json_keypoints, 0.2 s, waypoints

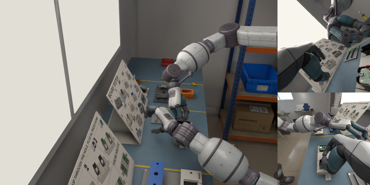R 666 -43 878, -51 18 -84, 32 95 0, 0, tips 24 47 134, 28 66 136, 9 55 84. L 830 30 889, 59 -40 -70, -41 61 -68, 57, tips 21 -19 153, 30 -97 155, 5 -97 154. Base. Camera 709 1095 1660, 15 -86 -49, -99 -17 0
{"right": {"points": [727.0, -64.4, 978.8, 662.8, -52.8, 877.7, 669.3, -33.9, 877.7], "thumb": [24.3, 46.8, 133.9], "index": [27.9, 66.0, 136.2], "middle": [9.0, 55.1, 84.5]}, "left": {"points": [758.7, 78.1, 973.1, 813.9, 53.7, 862.4, 845.1, 7.0, 915.1], "thumb": [21.2, -19.3, 153.1], "index": [30.0, -97.0, 154.7], "middle": [5.5, -96.6, 154.3]}, "base": [0.0, 0.0, 0.000]}

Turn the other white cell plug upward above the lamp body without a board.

{"right": {"points": [743.0, -70.5, 966.0, 663.4, -54.0, 877.1, 669.9, -35.1, 877.1], "thumb": [24.5, 49.8, 132.2], "index": [28.4, 62.7, 134.5], "middle": [9.0, 55.1, 84.3]}, "left": {"points": [758.7, 78.1, 972.8, 813.8, 53.6, 862.2, 845.0, 6.8, 915.0], "thumb": [21.2, -19.4, 153.1], "index": [30.0, -96.9, 154.7], "middle": [5.5, -96.9, 154.9]}, "base": [0.0, -0.1, 0.000]}
